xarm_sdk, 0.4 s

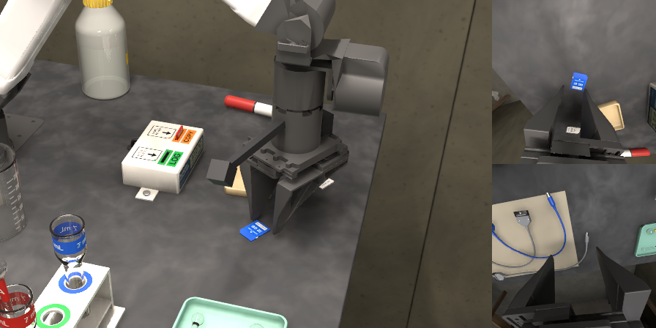R 399 -297 127, -1 5 -100, -4 100 5, 75. L 459 255 17, 1 -1 -100, -85 53 -2, 34. Camera 604 -421 579, -20 79 -57, 97 26 2
right.set_servo_cartesian([398.8, -297.0, 127.1, 177.1, -0.7, -177.7])
right.set_gripper_position(850)
left.set_servo_cartesian([459.3, 254.6, 16.9, -179.0, -0.2, -121.8])
left.set_gripper_position(390)

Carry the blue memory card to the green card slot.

left.set_servo_cartesian([459.1, 254.4, 13.9, -179.2, -0.2, -121.6])
